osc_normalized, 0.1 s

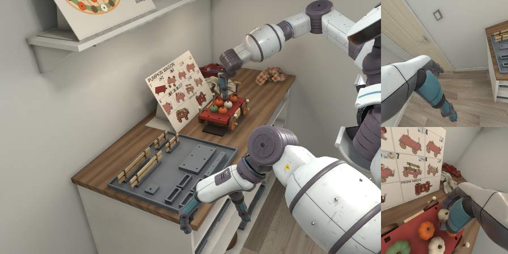R 767 -350 119, -1 -1 -100, 50 -86 1, 32, tips 21 31 153, 34 84 155, 9 84 154. L 379 538 268, 1 0 -100, -83 -56 -1, 119, tips 21 14 152, 30 -130 154, 6 -130 154. Base. Camera 119 1052 897, 44 -72 -53, -87 -49 -6

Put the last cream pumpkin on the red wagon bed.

[-0.002, -0.001, -0.003, 0.000, 0.000, 0.000, 0.71, 0.000, 0.000, 0.000, 0.000, 0.000, 0.000, 0.000, 0.000, 0.000, 0.000, 0.000, 0.000, 0.000, 0.000, 0.000, -1.00, 0.000, 0.000, 0.000, 0.000, 0.000, 0.000, 0.000, 0.000, 0.000, 0.000, 0.000, 0.000]
